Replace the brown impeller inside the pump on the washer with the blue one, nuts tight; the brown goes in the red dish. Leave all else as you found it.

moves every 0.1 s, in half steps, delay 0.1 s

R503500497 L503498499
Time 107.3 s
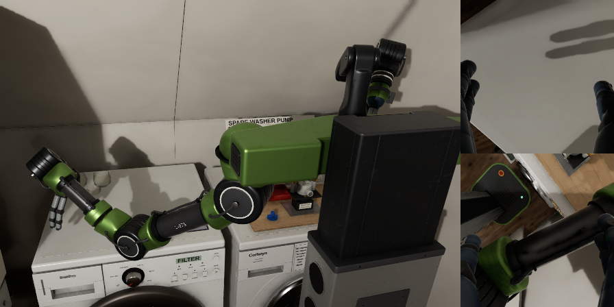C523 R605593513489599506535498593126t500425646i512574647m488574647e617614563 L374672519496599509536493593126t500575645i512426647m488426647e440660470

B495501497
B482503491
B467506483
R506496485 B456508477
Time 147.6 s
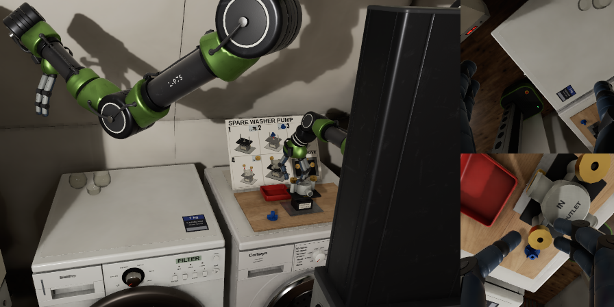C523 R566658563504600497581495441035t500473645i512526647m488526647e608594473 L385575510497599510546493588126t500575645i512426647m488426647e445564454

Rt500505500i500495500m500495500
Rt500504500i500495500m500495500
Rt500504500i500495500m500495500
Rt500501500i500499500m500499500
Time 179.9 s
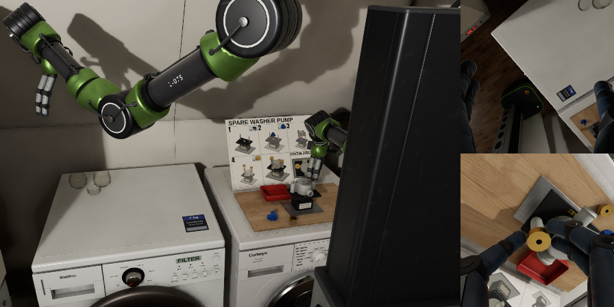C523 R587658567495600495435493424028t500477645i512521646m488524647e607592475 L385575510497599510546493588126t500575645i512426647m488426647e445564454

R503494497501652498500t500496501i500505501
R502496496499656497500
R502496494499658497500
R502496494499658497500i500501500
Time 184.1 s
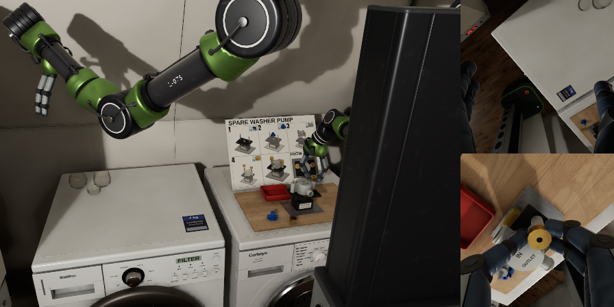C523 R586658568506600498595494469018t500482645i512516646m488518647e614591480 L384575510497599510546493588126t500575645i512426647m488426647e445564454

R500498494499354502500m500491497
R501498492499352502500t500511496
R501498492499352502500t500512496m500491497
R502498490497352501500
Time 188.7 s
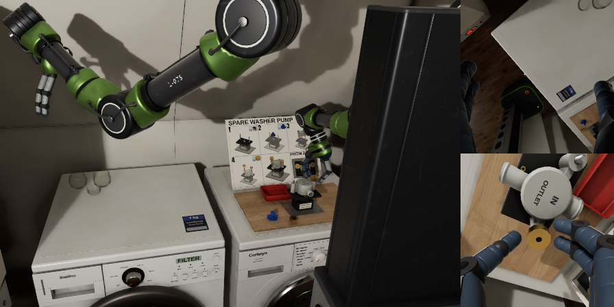C523 R587658567497600506442493581036t500473645i512526647m488526647e603573499 L385575510497599510546493588126t500575645i512426647m488426647e445564454

R500496496497658501500
R499496497497658503500
R498496499498658504500
R498498499498660504500
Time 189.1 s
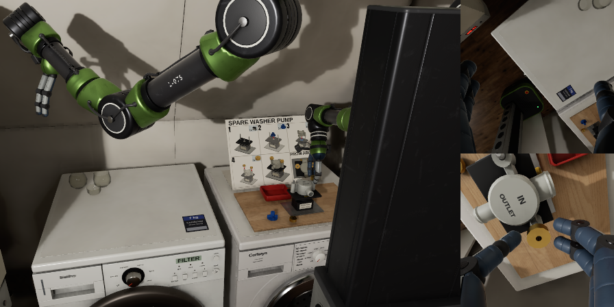C523 R586658567503600506523493597036t500473645i512526647m488526647e608575499 L385575510497599510546493588126t500575645i512426647m488426647e445564454

R498498499500660504500
R498498499500660506500
R500496500502658505500
R501496503502658505500
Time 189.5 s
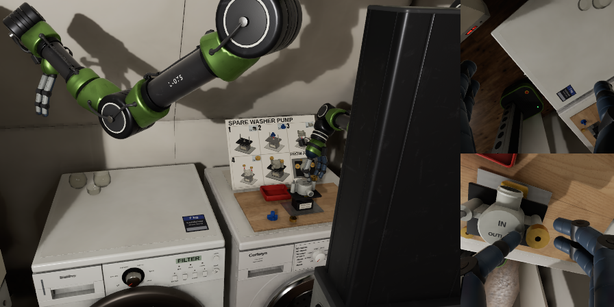C523 R586658567507600502589493545036t500473645i512526647m488526647e613585488 L385575510497599510546493588126t500575645i512426647m488426647e445564454

R501498503502658505500
R501498503502656505500
R501500503503634503500
R501500503505608504500
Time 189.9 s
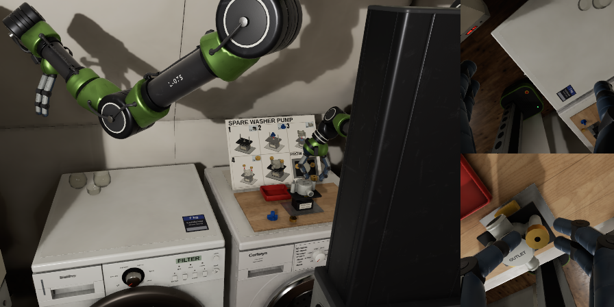C523 R587658568506600496592493462036t500473645i512526647m488526647e614592477 L385575510497599510546493588126t500575645i512426647m488426647e445564454

R502500501506568502500
R502498501504536502500
hold
hold
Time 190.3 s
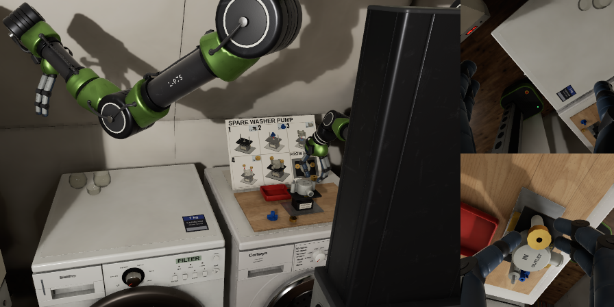C523 R587658568504600496572495431036t500473645i512526647m488526647e614594473 L385575510497599510546493588126t500575645i512426647m488426647e445564454

hold
hold
Rt500504500i500495500m500496500
Ri500494500m500495500
Rt500504500i500494500m500495500
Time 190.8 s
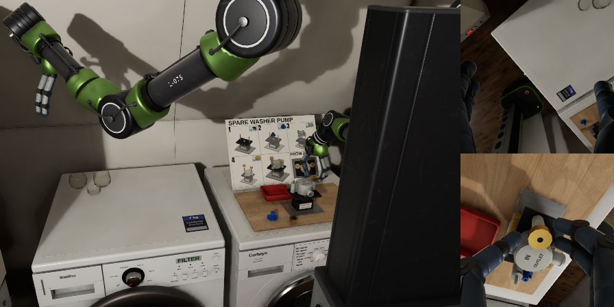C523 R586658568504600496571495430032t500475645i512524647m488524647e614594473 L385575510497599510546493588126t500575645i512426647m488426647e445564454

Rt500504500i500494500m500495500
Rt500504500m500495500
Rt500504501m500499500
Rt500502499i500497499m500497499
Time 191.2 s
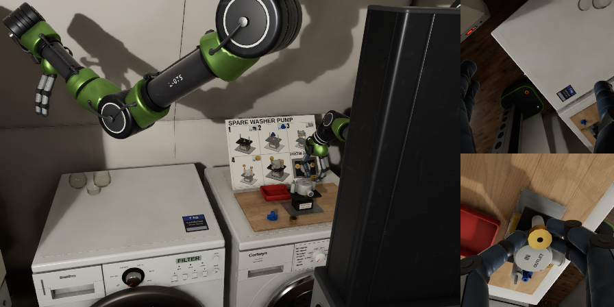C523 R587658568504600496571495430022t500480645i512518647m488520647e614594473 L385575510497599510546493588126t500575645i512426647m488426647e445564454

Rt500505498i500495498m500494498
R501500498500496500500t500504498m500495498
R501500498500478500500t500505498i500495498m500494498
R501498498500454500500t500505498i500494498m500494498
R500498496500418500500t500507498i500493498m500492498
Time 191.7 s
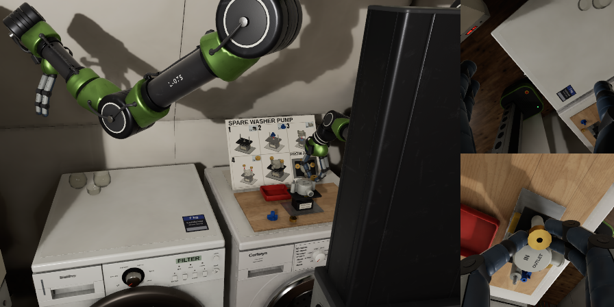C523 R587658568504600496575494434018t500482644i512516646m488519646e614594474 L385575510497599510546493588126t500575645i512426647m488426647e445564454

R500498496500388500500
R499500493500368500500
R499498493499358502500m500494498
R499498493499356502500t500509497i500493498m500493498
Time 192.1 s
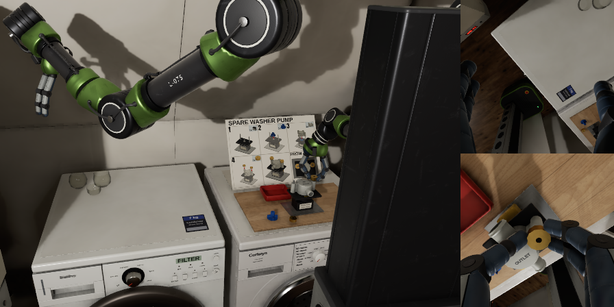C523 R586658568507600499599493487018t500482645i512515646m488518646e614589482 L384575510497599510546493588126t500575645i512426647m488426647e445564454

R499498491498354504500t500510496i500492497m500492497
R502498490498354504500t500511496
R502498490497354501500
R505498489497354501500
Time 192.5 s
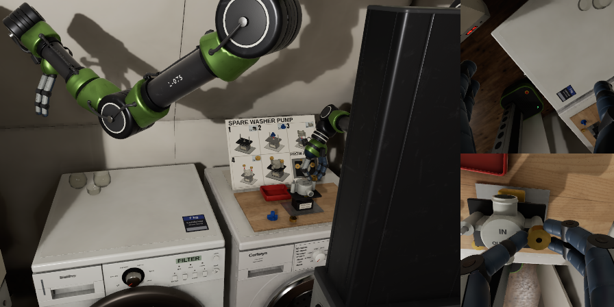C523 R586658567505600505578493562017t500482644i512515646m488518646e611581494 L384575510497599510546493588126t500575645i512426647m488426647e445564454

R506498490497354501500
R506498490497354501500
R508498490498354499500
R507498492498354499500
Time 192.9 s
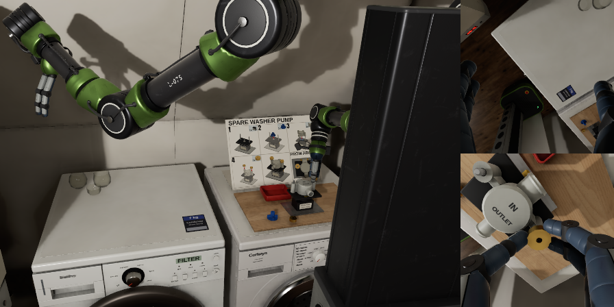C523 R586658567500600507510494599017t500482644i512516646m488518646e606573501 L384575510497599510546493588126t500575645i512426647m488426647e445564454

R509498493499354497500
R509498495499354497500
R510498496499354497500
R510498497501354498500
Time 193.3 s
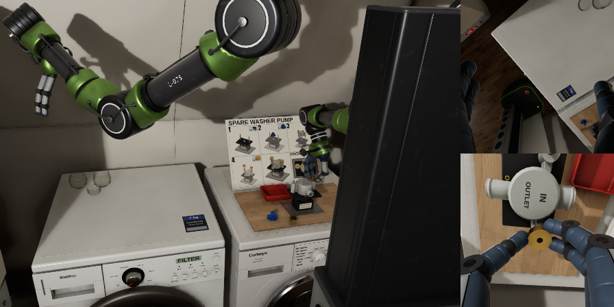C523 R587658566495600504436494576017t500483644i512516646m488518646e602575497 L384575510497599510546493588126t500575645i512426647m488426647e445564454

R509498499501352498500
R508498501502352496500t500509497i500490497m500490497
R506498500503352497500
R506498502503352497500
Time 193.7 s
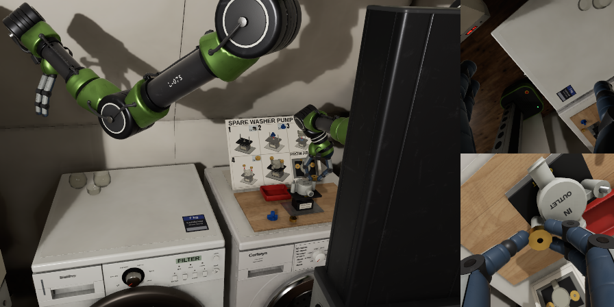C523 R587658566493600499400493507017t500483644i512516646m488519646e603584486 L385575510497599510546493588126t500575645i512426647m488426647e445564454

R506498502503352499500
R503498503503352499500
R503498503504356500500
R501496503504376500500
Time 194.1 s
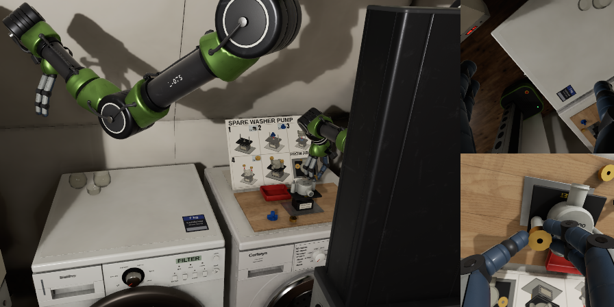C523 R588658567496600494426493433016t500483644i512515646m488519646e607592476 L385575510497599510546493588126t500575645i512426647m488426647e445564454

R501496503506402500500
R501496503506436502500
hold
hold
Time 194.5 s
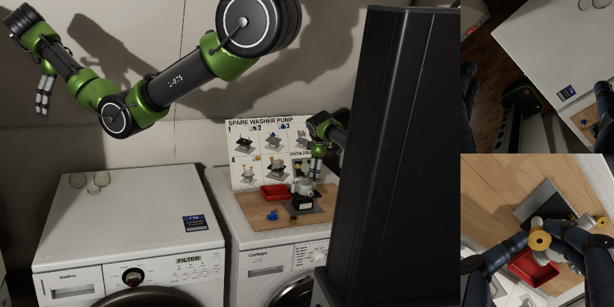C523 R588658567499600494469494405016t500483644i512514646m488518646e610595471 L385575510497599510546493588126t500575645i512426647m488426647e445564454

hold
hold
hold
R502498501501504503500t500507498i500494498m500492498
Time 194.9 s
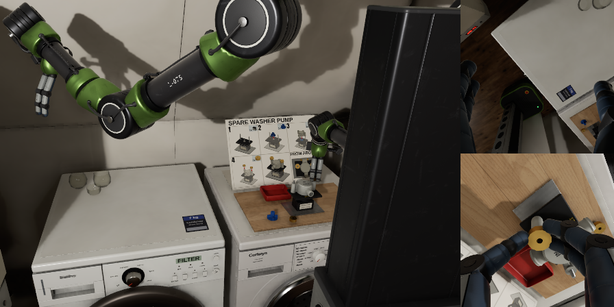C523 R588658567499600495472495404016t500483644i512515646m488519646e610595471 L384575510497599510546493588126t500575645i512426647m488426647e445564454

R502498501501510503500t500502499i500498499m500497499
R502498501501530503500t500499500i500501500m500501500
R503498499501554503500t500498500i500502500m500502500
R502496496501590503500t500497500i500503500m500503500
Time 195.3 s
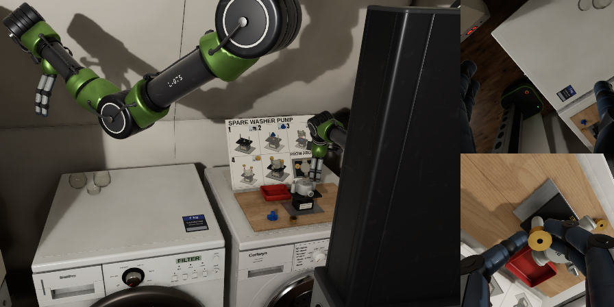C523 R588658567498600495460494408020t500481645i512516646m488521647e609594472 L385575510497599510546493588126t500575645i512426647m488426647e445564454

R502496496502622501500t500496500i500504500m500503500
R502496496500644500500t500494501i500509500m500505500
R504496495501654498500t500495501m500503500
R502496494501656498500t500496501m500502500
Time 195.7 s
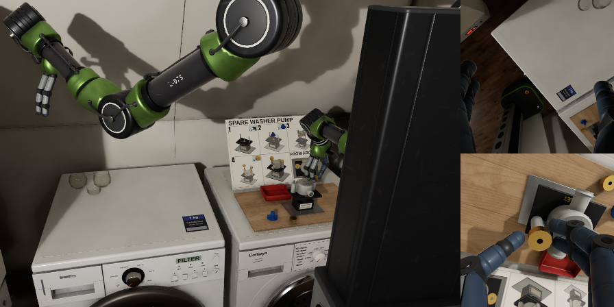C523 R588658567494600497410493457032t500475645i512524646m488525647e605589480 L385575510497599510546493588126t500575645i512426647m488426647e445564454

R502494494501658498500
R502494494498658499500
R503494493498658499500t500499500
R501496492496658498500
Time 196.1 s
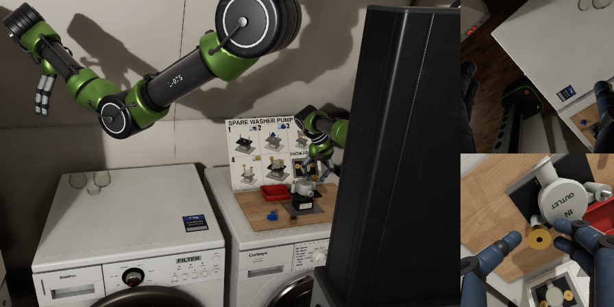C523 R587658566494600504409493540035t500473646i512526646m488526647e602580492 L385575510497599510546493588126t500575645i512426647m488426647e445564454

R500496494496658500500
R499496493496658500500
R500496494497658501500
R498496495497658503500
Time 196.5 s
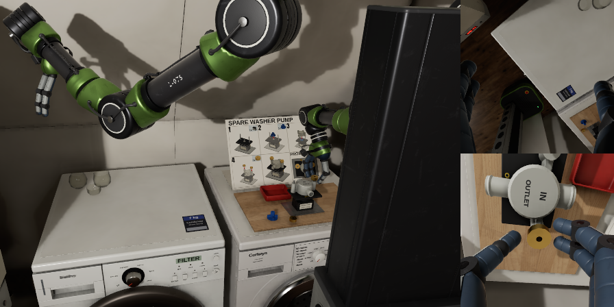C523 R587658566499600506471494595036t500473646i512526646m488526647e604573500 L385575511497599510546493588126t500575645i512426647m488426647e445564454

R499496497498658504500
R496496498498658504500
R498496499498658504500
R498496499500660504500
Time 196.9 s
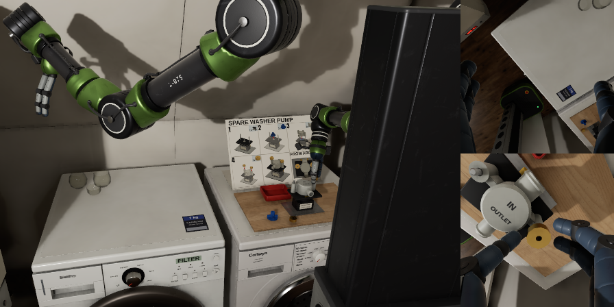C523 R587658567505600505553493584036t500473646i512526646m488526647e610578496 L385575510497599510546493588126t500575645i512426647m488426647e445564454

R497496501500660504500
R497496501502660505500
R499496502502658505500
R499498502502658505500
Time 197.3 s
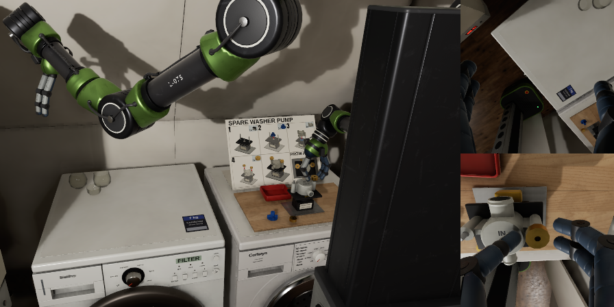C523 R587658567508600500599492514036t500473646i512526646m488526647e614588485 L385575510497599510546493588126t500575645i512426647m488426647e445564454

R501498503504654506500
R501498503505634504500
R501498503505608504500
R501496503506570502500
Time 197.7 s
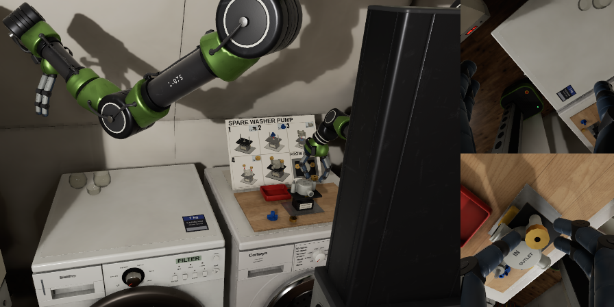C523 R587658567505600496581494442036t500473646i512526646m488526647e615594474 L385575510497599510546493588126t500575645i512426647m488426647e445564454

hold
R500498500502514501500
hold
hold
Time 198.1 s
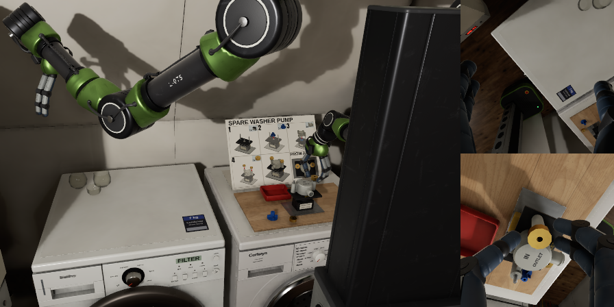C523 R587658568504600496571495430036t500473646i512526646m488526647e614595472 L385575510497599510546493588126t500575645i512426647m488426647e445564454

hold
Rt500505500i500496500m500496500
Rm500495500
Rt500505500i500496500m500495500
Rt500505500i500496500m500495500
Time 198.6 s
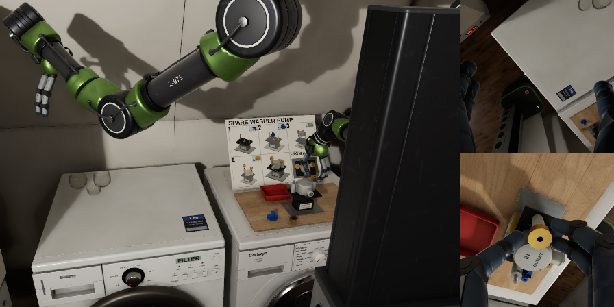C523 R587658568504600496571495430027t500478646i512522646m488522647e614595472 L385575510497599510546493588126t500575645i512426647m488426647e445564454

Rt500505500i500496500m500495500
Ri500496500
Rt500502499i500499500m500498499
Rt500505498i500498499m500496498
R503498499500496500500
R503498499500478500500t500505498i500497499m500495499
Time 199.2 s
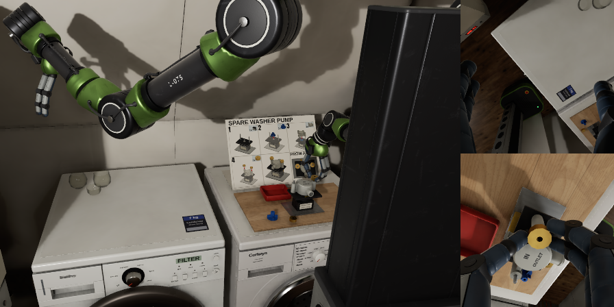C523 R587658568504600496571495430019t500482645i512519646m488519646e614595473 L385575510497599510546493588126t500575645i512426647m488426647e445564454

R501498498500454500500t500506498i500496499m500494499
R501498498500418500500t500507497i500495498m500493498
R500498496500388500500t500508497i500495498m500492497
R500498496499368502500i500495498
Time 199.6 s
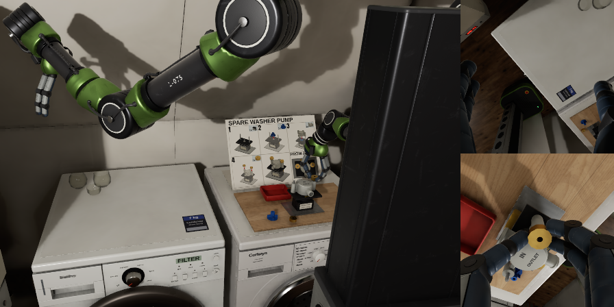C523 R587658568505600497588494453018t500483645i512518646m488518646e615592477 L384575510497599510546493588126t500575645i512426647m488426647e445564454

R500498494499358502500t500510497i500494499m500492498
R500498494499354502500t500511496i500493498m500491497
R500498494499354502500t500512496
R503498493499354502500
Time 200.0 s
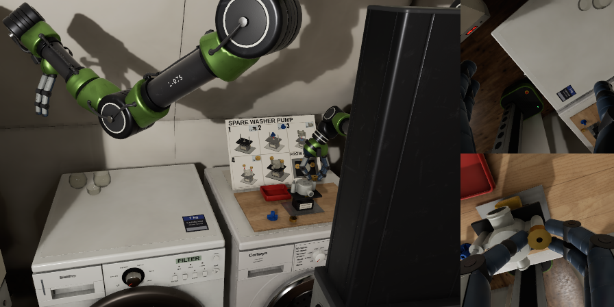C523 R586658567506600502596493527017t500483645i512517646m488518646e613586488 L384575510497599510546493588126t500575645i512426647m488426647e445564454

R505496493497354501500
R505496493497354501500
R507496492496354500500
R507496492496352498500
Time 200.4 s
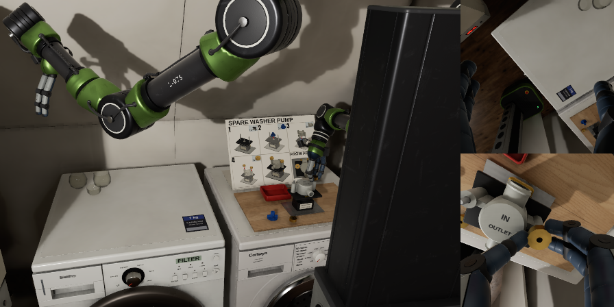C523 R586658567502600506548493587017t500483645i512517645m488518646e609576498 L385575510497599510546493588126t500575645i512426647m488426647e445564454

R507496492496352498500
R509496495499352497500
R509496495499352497500
R509498495499354497500
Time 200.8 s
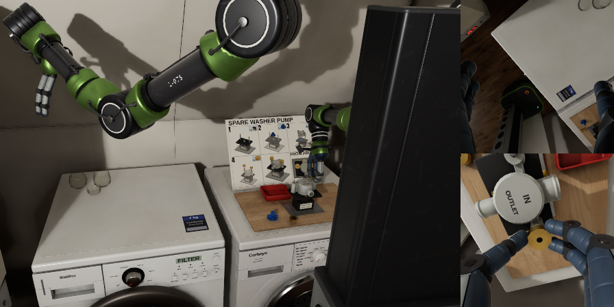C523 R587658566497600506471494595017t500483645i512517646m488518646e604572500 L385575510497599510546493588126t500575645i512426647m488426647e445564454

R508498497500354496500
R509498499502354496500
R509496499502352496500
R506496500502352496500
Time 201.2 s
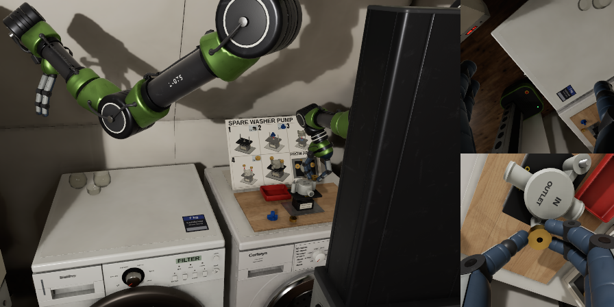C523 R588658567493600502411493546017t500483645i512517646m488518646e602580492 L385575510497599510546493588126t500575645i512426647m488426647e445564454

R506498502502352496500
R506498502502352496500
R504498502503352497500
R504498502503352499500
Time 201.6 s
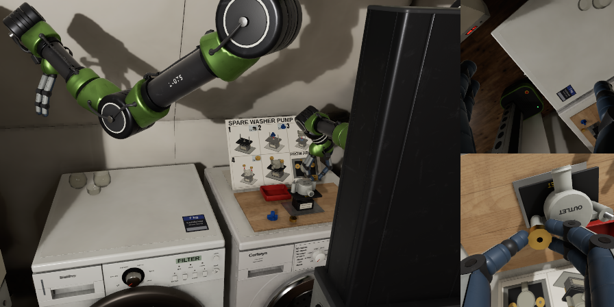C523 R588658567494600497406493467017t500483645i512517646m488518646e605589481 L385575510497599510546493588126t500575645i512426647m488426647e445564454

R501496503504358500500
R501496503504376500500
R502494501504402500500
R502484501504436500500
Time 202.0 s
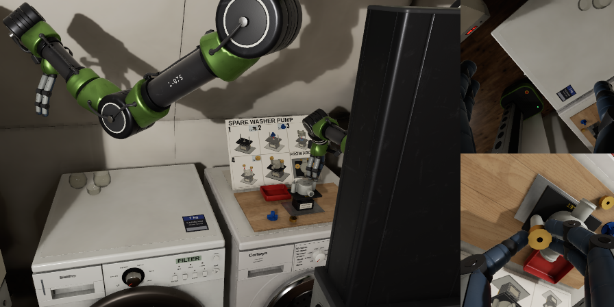C523 R588658568497600494453493412017t500483645i512517646m488518646e609594473 L385575510497599510546493588126t500575645i512426647m488426647e445564454

R503476499
R503476499t500507498i500497499m500493498
hold
Ri500496499
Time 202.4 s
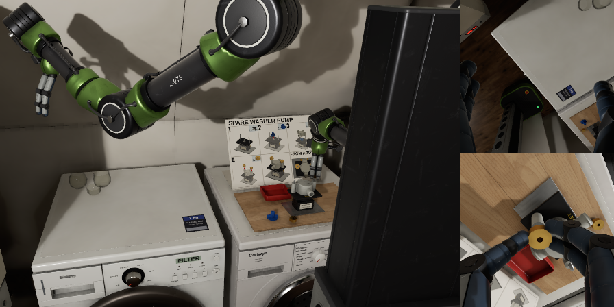C523 R588655568499600495472495404018t500483645i512517646m488518646e610595471 L384575510497599510546493588126t500575645i512426647m488426647e445564454

hold
hold
R514482502
R530468506499500502500
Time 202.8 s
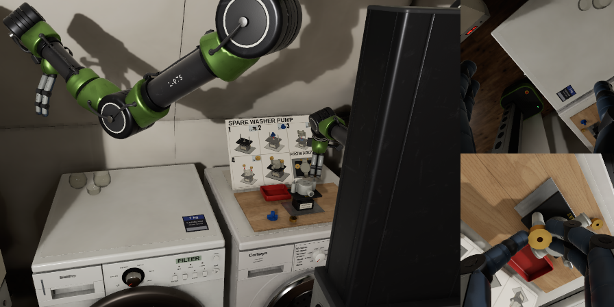C523 R588654568499600495472495404018t500483645i512517646m488518646e610595471 L385575510497599510546493588126t500575645i512426647m488426647e445564454

R562470517
R590488524501498503500
R595522526501498503500
R582556521
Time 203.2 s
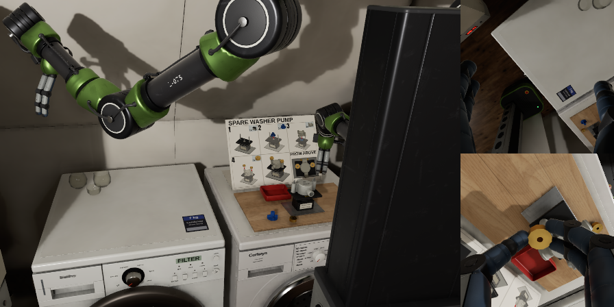C523 R597651571498600495473495404018t500483645i512517646m488518646e614595472 L384575510497599510546493588126t500575645i512426647m488426647e445564454

R553584513499498502500
R528598505t500508497m500492498
R511604500t500509496i500494498m500491497
R505606498t500511496i500493498m500490497
